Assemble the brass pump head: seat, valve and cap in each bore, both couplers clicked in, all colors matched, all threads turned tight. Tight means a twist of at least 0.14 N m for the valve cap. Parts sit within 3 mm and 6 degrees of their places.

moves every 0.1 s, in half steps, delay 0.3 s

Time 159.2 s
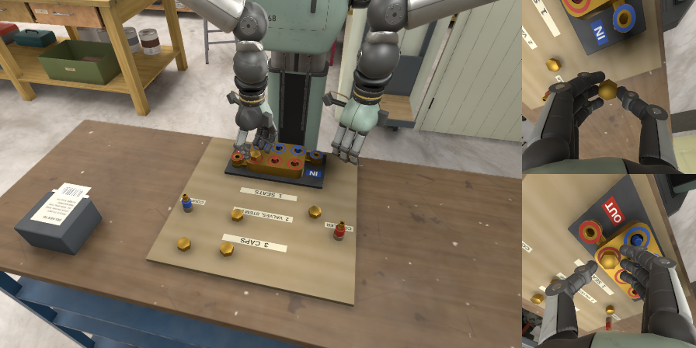C545 R491631404500600500553500585033t500473645i523524646m500524647r477524646e432520427 L551624392497600496564505577023t500519645i523485645m500479647r477485645e622528405

R498498502500382500500
R498498502500384500500e521478504
R498498502500382500500
R498498502500382498500
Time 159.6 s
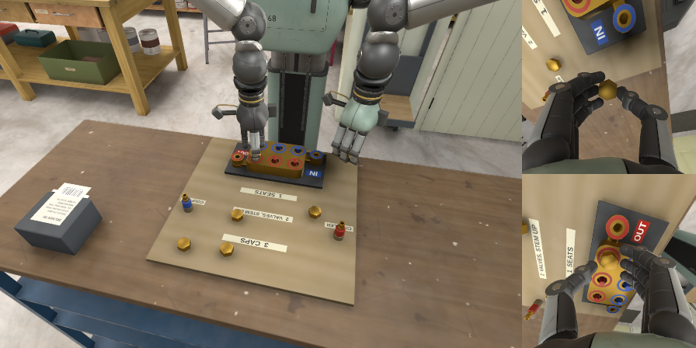C545 R491631404500600500468500595033t500473645i523524646m500524647r477524646e435515428 L551624392497600496564505577023t500519645i523485645m500479647r477485645e622528405

R501500504500384498500e522478506
R498500502500382498500
R498498502500384500500
R498498502500382500500e509494502
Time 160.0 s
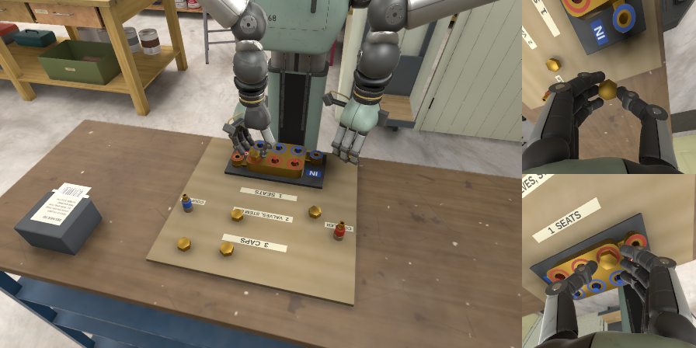C545 R491631404500600500406500535033t500473645i523524646m500524647r477524646e440510430 L551624392497600496564505577023t500519645i523485645m500479647r477485645e622528405

R498498502500382498500
R498498502500380498500
R498504502498390498500
R499518504500404500500
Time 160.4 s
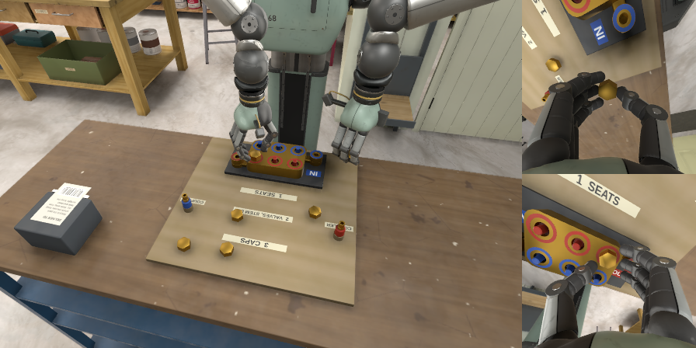C545 R491631404500600501413500450033t500473645i523524646m500524647r477524646e443507431 L551624392496600496564505577023t500519645i523485645m500479647r477485645e622528405

R498520502500432500500t500504499i500497500m500496499r500497500
R498510502500468500500t500506500i500495500m500494500r500496500
Rr500496500
Rt500505500i500495500m500495500r500496500
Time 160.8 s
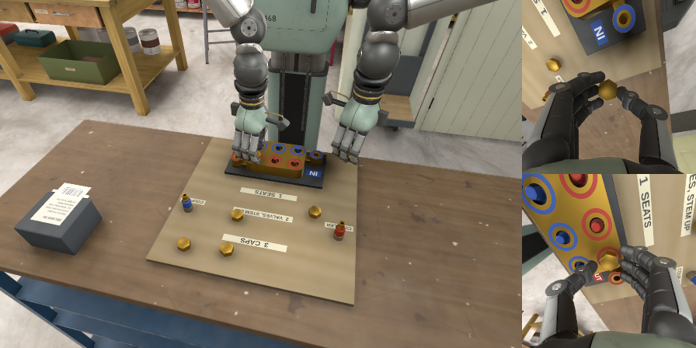C545 R491634404500600500465500406033t500474645i523524646m500524647r477524646e447505431 L551624392496600496564505577023t500519645i523485645m500479647r477485645e622528405

Rt500502500i500496500m500500499r500496500
Rt500503499i500499500m500497499r500499500
R498500502t500506498i500499499m500495498r500499499
Rt500509497i500498499m500493498r500499499
